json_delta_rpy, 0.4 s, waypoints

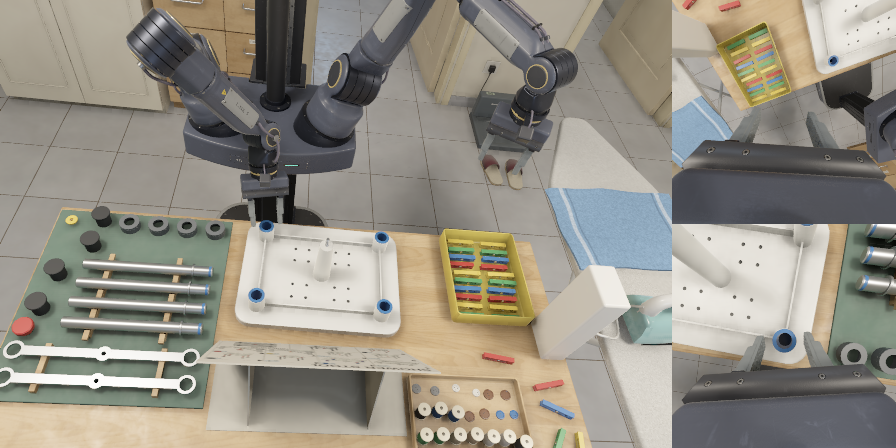R 343 10 93, 41 10 -91, 23 -97 0, 56. L 358 501 381, 0 0 -100, -44 -90 0, 66. Base. Camera 1086 65 1061, -61 10 -79, 0 99 13

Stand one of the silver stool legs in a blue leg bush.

{"right": {"position": {"x": 18.4, "y": -42.7, "z": 23.8}, "rotation": {"roll": -3.8, "pitch": 12.8, "yaw": -16.4}, "grip": 0.39}, "left": {"position": {"x": -0.5, "y": 0.1, "z": 0.0}, "rotation": {"roll": 0.1, "pitch": 0.0, "yaw": 0.0}}, "base": {"forward": 0.2, "left": -0.1, "turn_left": 0.0}}
